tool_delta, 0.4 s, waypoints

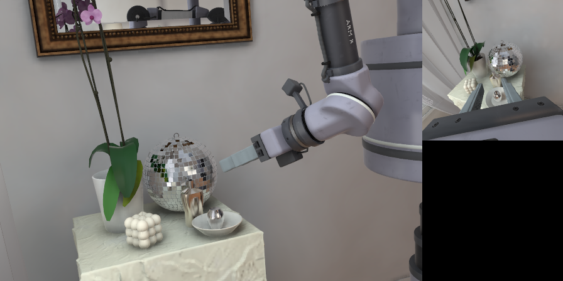R 32 191 825, -70 41 59, 64 0 77, 46. Camera 997, -2 17 98, 100 9 0

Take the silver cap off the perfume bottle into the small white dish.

done
